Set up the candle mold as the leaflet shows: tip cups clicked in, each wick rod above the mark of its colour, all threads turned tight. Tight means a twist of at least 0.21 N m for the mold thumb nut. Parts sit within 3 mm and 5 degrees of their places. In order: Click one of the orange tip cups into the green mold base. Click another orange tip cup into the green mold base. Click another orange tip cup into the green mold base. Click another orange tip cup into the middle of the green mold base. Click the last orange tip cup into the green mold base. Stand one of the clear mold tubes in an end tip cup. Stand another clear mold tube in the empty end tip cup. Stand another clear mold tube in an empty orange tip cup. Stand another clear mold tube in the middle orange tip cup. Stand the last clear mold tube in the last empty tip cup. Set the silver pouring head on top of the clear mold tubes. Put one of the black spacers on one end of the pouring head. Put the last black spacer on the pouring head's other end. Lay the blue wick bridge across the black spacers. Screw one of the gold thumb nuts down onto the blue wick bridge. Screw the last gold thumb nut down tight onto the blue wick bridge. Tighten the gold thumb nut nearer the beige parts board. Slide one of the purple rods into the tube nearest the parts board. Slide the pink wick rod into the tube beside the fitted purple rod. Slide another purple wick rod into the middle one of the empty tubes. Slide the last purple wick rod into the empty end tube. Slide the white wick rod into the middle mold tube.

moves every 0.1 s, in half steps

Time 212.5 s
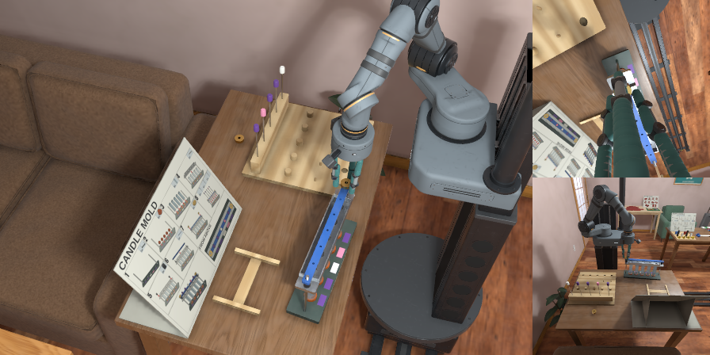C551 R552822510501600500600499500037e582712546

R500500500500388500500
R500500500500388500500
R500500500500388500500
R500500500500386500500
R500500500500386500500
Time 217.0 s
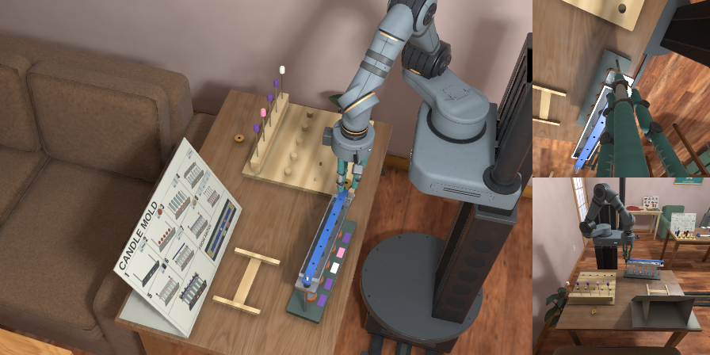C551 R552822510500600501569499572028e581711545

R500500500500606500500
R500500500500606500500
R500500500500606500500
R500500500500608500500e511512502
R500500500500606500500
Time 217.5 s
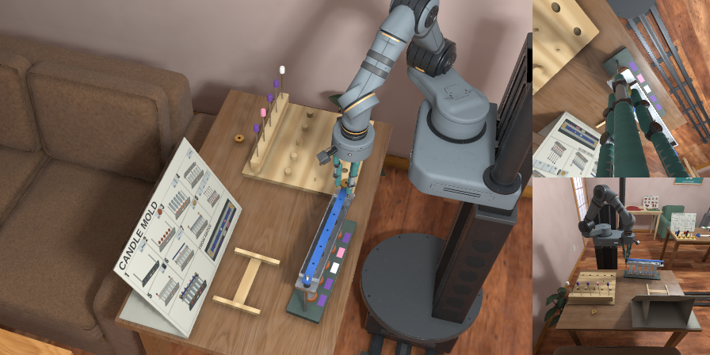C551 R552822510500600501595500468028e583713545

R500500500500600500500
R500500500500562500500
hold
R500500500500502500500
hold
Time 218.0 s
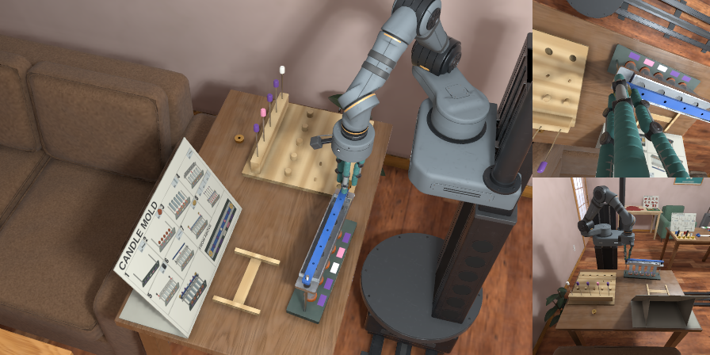C551 R552822510500600501569500428028e584714546

R500500500500500500510
R500500500500500500509
hold
hold
R500500500500492500500
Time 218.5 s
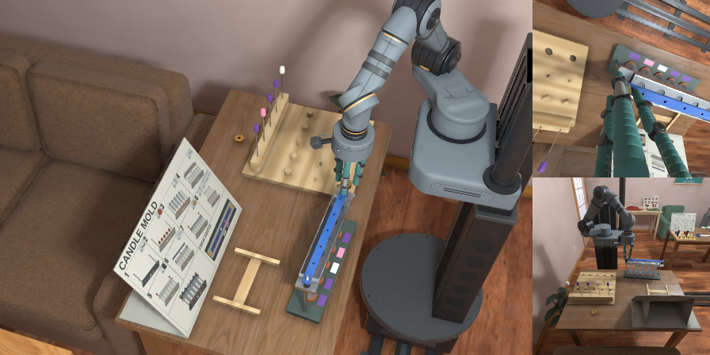C551 R552822510500600501569500428037e584714546

R500500500500452500500
R500500500500410500500
R500500500500390500500
R498500500500386500500
R500500502500386500500
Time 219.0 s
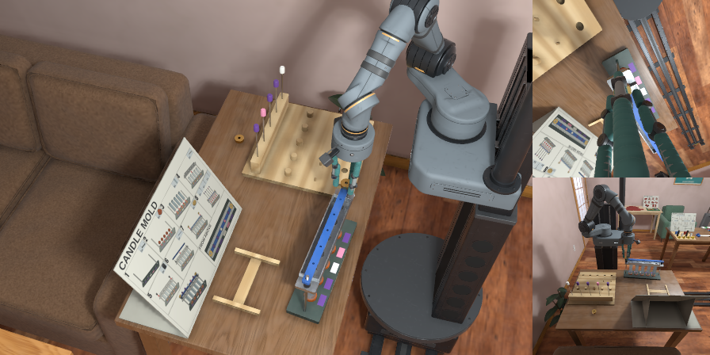C551 R552822510500600500600500499037e582712545

R500500500500388500500
R500500500500388500500
R500500500500386500500
R500500500500386500500
R500500500500388500500
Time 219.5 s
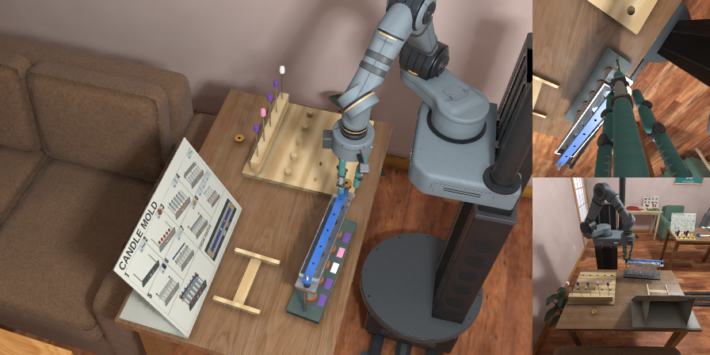C551 R552822510501600500547500588037e580710545

R500500500500388500500e500500500
R500500500500386500500
R500500500500386500500
R500500500500388500500
R498500500500388500500
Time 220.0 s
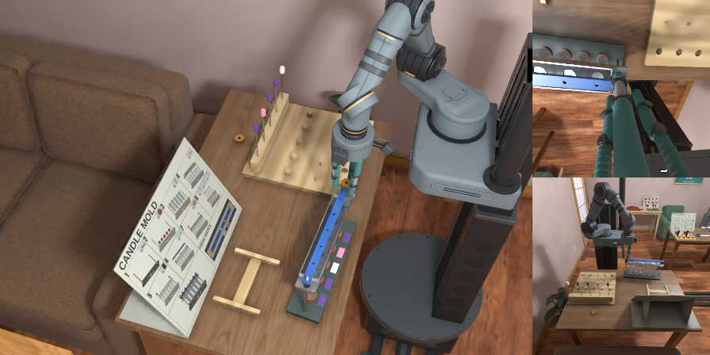C551 R552822510501600500443500582037e579709544

R500500500500388500500
R500500500500386500500
R500500500500386502500
R500500500500388502500
R502500500500388500500
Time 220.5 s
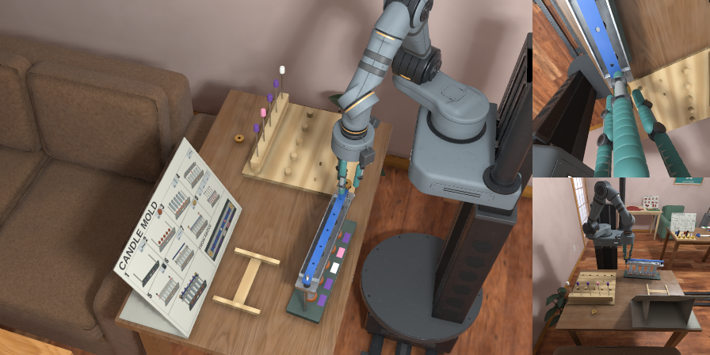C551 R552822510500600500401500488037e578707544

R500500500500386500500
R500500500500388500500
R500500500502386500500
R500500500502394502484
R500500500500436500500
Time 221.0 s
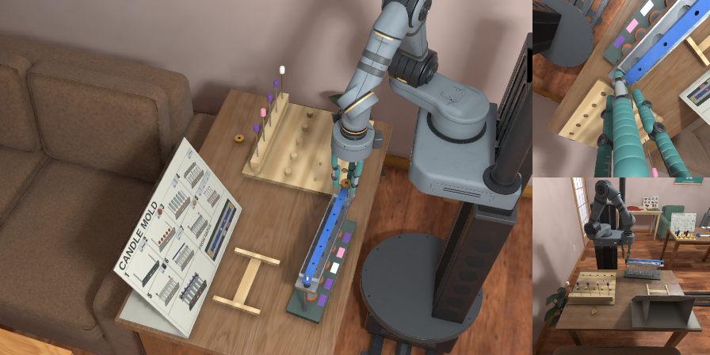C551 R552822510501600501463501407037e577706543

R500500500500478500500
hold
hold
hold
R500500500500510500500
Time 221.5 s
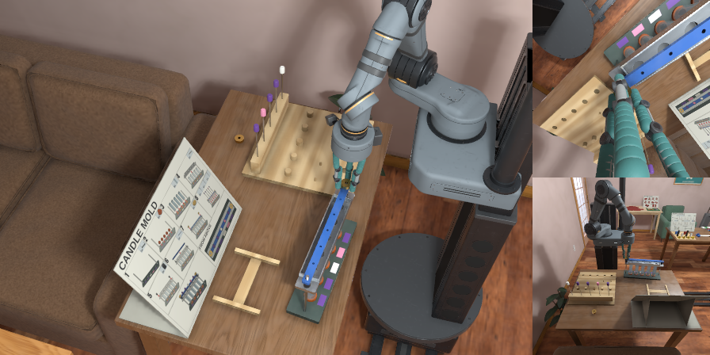C551 R552822510501600501472501404028e577706543

R500500500500550500490
R500500500500592500500e505510503
R500500500500610500500
R500500500500612500500
R500500500500612500500
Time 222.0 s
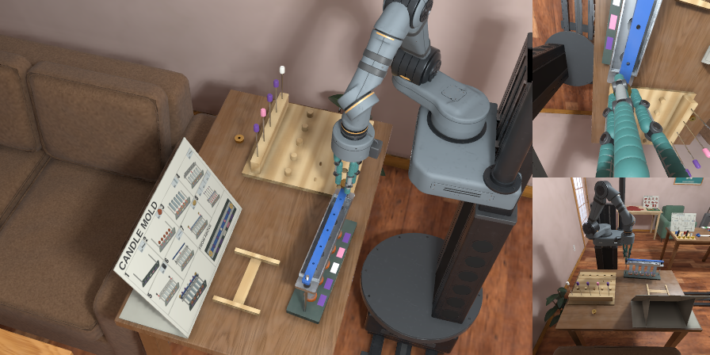C551 R552822510501600501412501453028e577707543

R500500500500612500500
R500500500500614500500
R500500500500614500500
R500500500500614500500
R500500500500614500500
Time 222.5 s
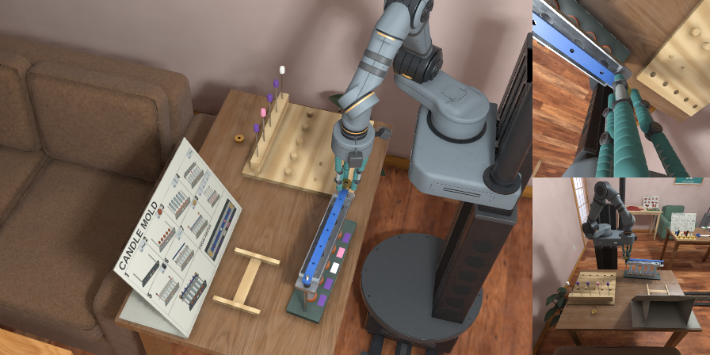C551 R552822510500600500418500557028e578708544

R500500500500612500500
R500500500500612498500e505510503
R500500500500612498500
R500500500500612500500
R500500500500614500500
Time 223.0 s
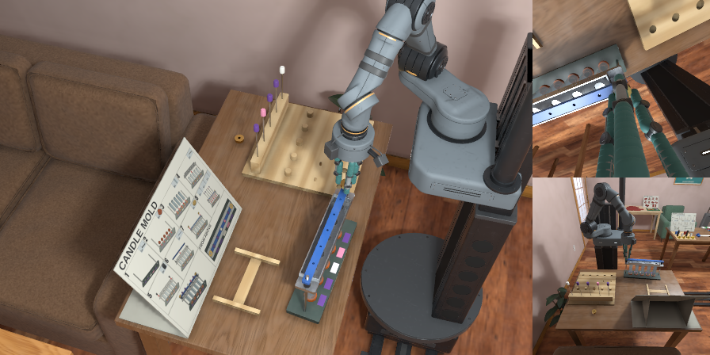C551 R552822510501600500512499599028e579710545

R500500500500612500500
R500500500500612500500
R500500500500612500500
R500500500500614500500e511512502
R500500500500614500500
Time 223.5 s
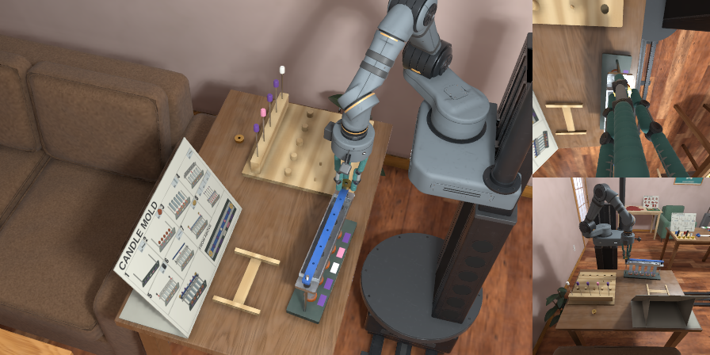C551 R552822510500600500589499546028e581712545

R500500500500612500500
R500500500500614500500
R500500500500612500500
R500500500500606500500
R500500500500566500500
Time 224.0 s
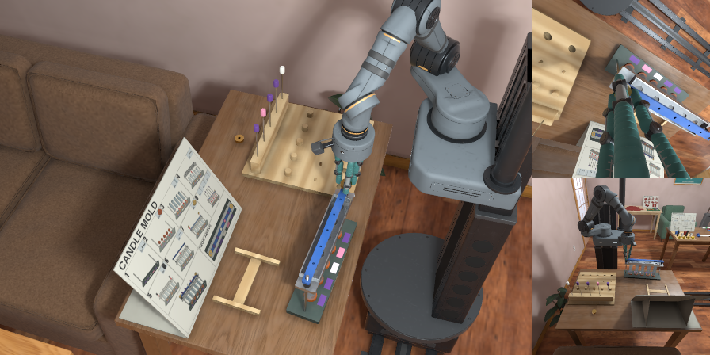C551 R552822510500600501576500435028e583714545

hold
hold
hold
R500500500500500500510
R500500500500500500509
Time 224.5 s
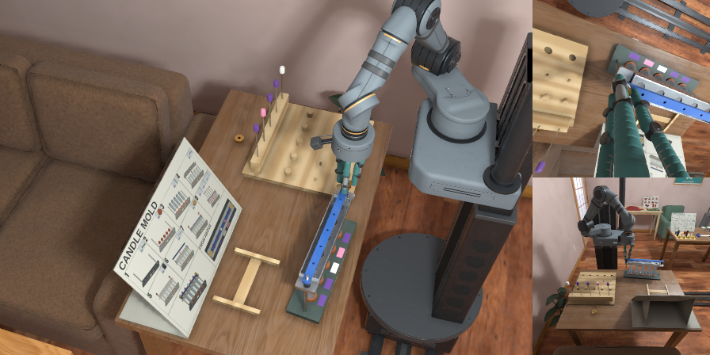C551 R552822510500600501570500429028e583714545

hold
hold
R500500502500474500500
R500500500500430500500
R500500500500398500500
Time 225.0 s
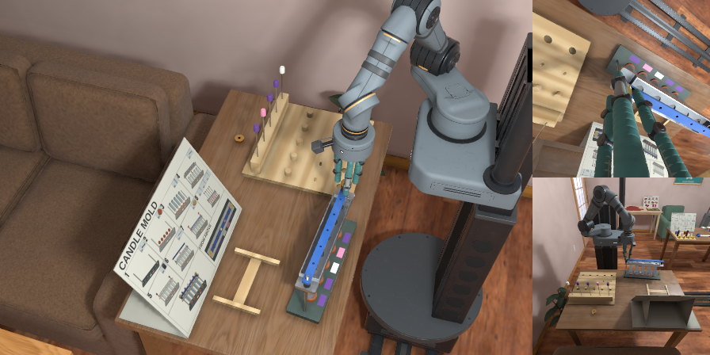C551 R552822510500600500586500448037e583713545

R498500500500388500500
R498500500500388500500
R500500500500390500500
R500500500500390500500e498498500
R500500500500390500500
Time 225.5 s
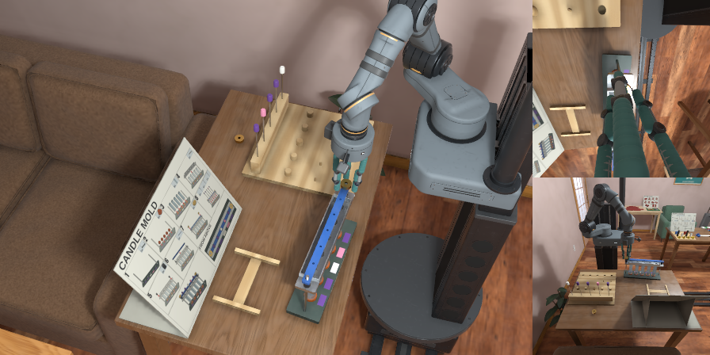C551 R552822510501600500587499550037e581711545

R502500500500388500500
R500500500500388500500
R498500498500390500500
R500500500500390500500
R500500500500390500500
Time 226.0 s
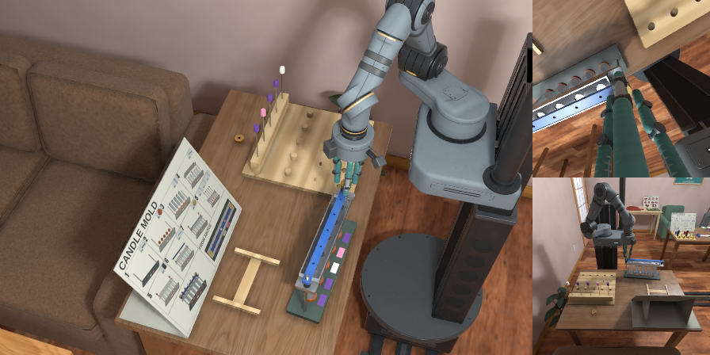C551 R552822510501600500497500600037e579710545

R500500500500390500500
R500500500500388500500
R500502500500388500500
R500500500500388502500
R500500500500388502500
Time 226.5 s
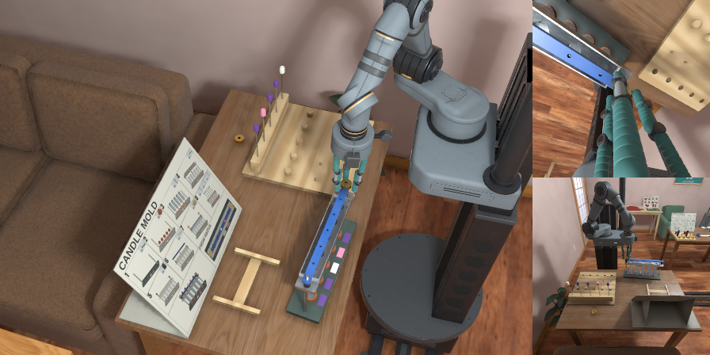C551 R552822510500600500411500545037e578708544

R500500500500390500500
R500500500500390500500
R500500500500388500500
R500500500500388500500
R500500500502414500484e502504500
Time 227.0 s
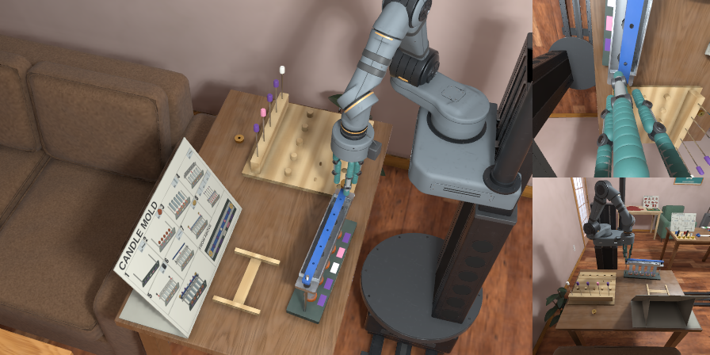C551 R552822510501600500418501443037e577707543

R500500500502460502500
hold
hold
hold
hold
